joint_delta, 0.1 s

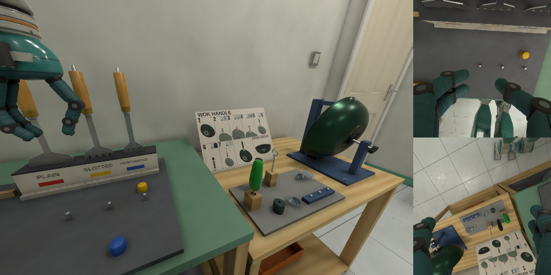R joints 120 90 -64 110 127 -115 -34, 329 -296 455, -1 0 -100, 0 100 0, 126, tips 0 -75 146, 12 74 147, -12 74 147. L joints 103 80 -89 107 -77 81 -22, 451 296 207, -1 2 -100, 36 -93 -2, 35, tips 0 27 145, 12 -25 147, -12 -25 147. Torso joints 471. Base. Camera 201 0 282, 94 0 -35, 0 -100 0

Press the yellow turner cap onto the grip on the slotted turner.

Ri500500500m500500500 L472449494516468458562500t500500500i500500500m500499500 B500500500
